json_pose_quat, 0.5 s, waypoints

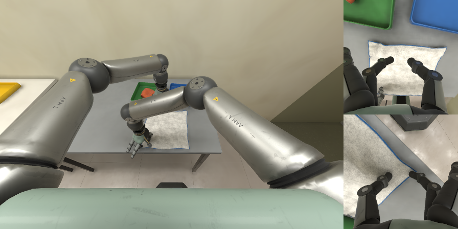R 413 168 18, -1 0 -100, -71 70 1, 37, tips 0 -29 145, 23 102 129, 0 26 146, -23 102 129. L 657 58 108, 9 0 -100, -1 -100 0, 30, tips 0 24 144, 23 -103 129, 0 -23 147, -23 -102 129. Base. Head 0 53. Camera 130 1 692, 60 0 -80, 0 -100 0
{"right": {"position": [0.413, 0.168, 0.018], "rotation": [0.004, 0.385, -0.923, -0.004], "gripper": 0.037, "thumb": [0.000, -0.029, 0.145], "index": [0.023, 0.102, 0.129], "middle": [0.000, 0.026, 0.146], "ring": [-0.023, 0.102, 0.129]}, "left": {"position": [0.657, 0.058, 0.108], "rotation": [0.002, 0.999, -0.006, 0.045], "gripper": 0.030, "thumb": [0.000, 0.024, 0.144], "index": [0.023, -0.103, 0.129], "middle": [0.000, -0.023, 0.147], "ring": [-0.023, -0.102, 0.129]}, "base": [0.000, 0.000, 0.000], "head": [0.002, 0.927]}

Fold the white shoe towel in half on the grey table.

{"right": {"position": [0.413, 0.168, 0.016], "rotation": [0.005, 0.385, -0.923, -0.004], "gripper": 0.018, "thumb": [0.000, -0.021, 0.143], "index": [0.023, 0.097, 0.134], "middle": [0.000, 0.013, 0.143], "ring": [-0.023, 0.097, 0.134]}, "left": {"gripper": 0.031, "thumb": [0.000, 0.025, 0.144], "index": [0.023, -0.102, 0.130], "ring": [-0.023, -0.103, 0.129]}}
